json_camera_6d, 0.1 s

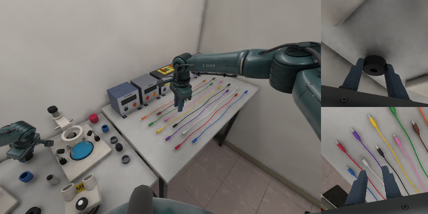R 82 -1 627, 0 75 66, -36 -61 70, 28. L -618 223 626, -50 64 59, -4 66 -75, 39. Base. Camera 1371, 0 -76 -65
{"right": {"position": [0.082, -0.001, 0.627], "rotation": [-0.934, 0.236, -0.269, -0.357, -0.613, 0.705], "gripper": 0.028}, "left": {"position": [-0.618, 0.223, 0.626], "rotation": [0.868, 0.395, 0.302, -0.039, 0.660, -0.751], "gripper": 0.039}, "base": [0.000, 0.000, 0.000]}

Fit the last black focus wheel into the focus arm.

{"right": {"position": [0.053, 0.022, 0.598], "rotation": [-0.810, 0.386, -0.442, -0.587, -0.531, 0.611], "gripper": 0.028}, "left": {"position": [-0.607, 0.199, 0.600], "rotation": [0.888, 0.323, 0.327, 0.023, 0.680, -0.733], "gripper": 0.029}, "base": [0.000, 0.000, 0.000]}
